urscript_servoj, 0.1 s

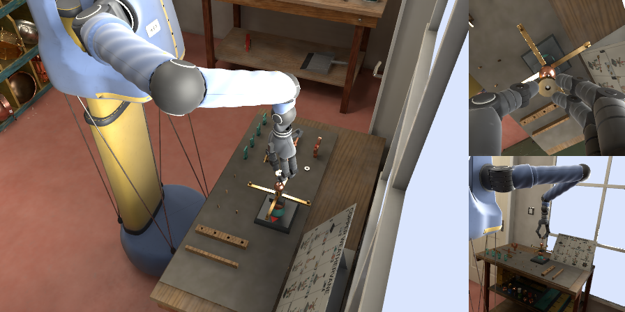R joints 109 40 -129 115 -61 2 -158, 677 -252 263, 0 -1 -100, 76 -66 1, 21, tips 0 -23 176, 15 21 176, -15 19 178. Torso joints 902. Base. Camera 887 -1278 1413, -24 65 -72, 95 32 -3
servoj([1.9069, 0.7051, -2.2494, 2.0138, -1.0627, 0.0320, -2.7653])
rq_move(220)
set_thumb([0.000, -0.023, 0.176])
set_index([0.015, 0.021, 0.176])
set_middle([-0.015, 0.019, 0.178])
set_torso([0.902])
set_base([0.000, 0.000, 0.0000])

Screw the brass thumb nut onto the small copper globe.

servoj([1.8840, 0.7001, -2.2528, 2.0019, -1.0509, 0.0160, -2.7711])
rq_move(244)
set_thumb([0.000, -0.015, 0.174])
set_index([0.015, 0.016, 0.175])
set_middle([-0.015, 0.007, 0.174])
set_base([0.000, 0.000, -0.0003])
